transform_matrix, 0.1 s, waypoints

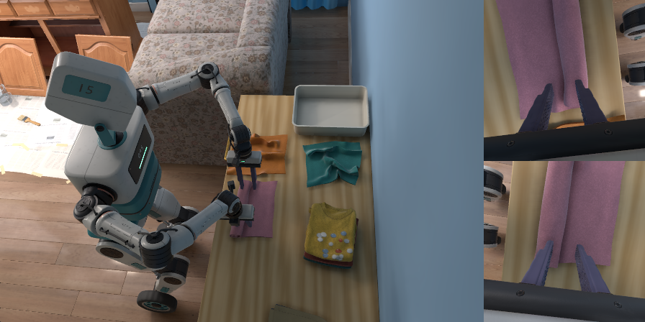R 489 -84 51, 6 22 -97, 100 0 6, 40. L 485 89 49, 4 -22 -97, -100 1 -4, 40. Base. Camera 756 -845 1493, -17 58 -79, 98 14 -11
right matrix: -0.016 0.998 0.059 0.489 0.975 0.002 0.221 -0.084 0.221 0.061 -0.973 0.051; gripper: 0.040
left matrix: -0.018 -0.999 0.039 0.485 -0.975 0.009 -0.223 0.089 0.222 -0.042 -0.974 0.049; gripper: 0.040
base: 0.000 0.000 0.000

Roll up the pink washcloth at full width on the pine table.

right matrix: -0.044 0.974 0.220 0.479 0.976 -0.004 0.216 -0.084 0.212 0.225 -0.951 0.059
left matrix: -0.047 -0.978 0.204 0.475 -0.975 0.001 -0.221 0.090 0.216 -0.210 -0.954 0.058
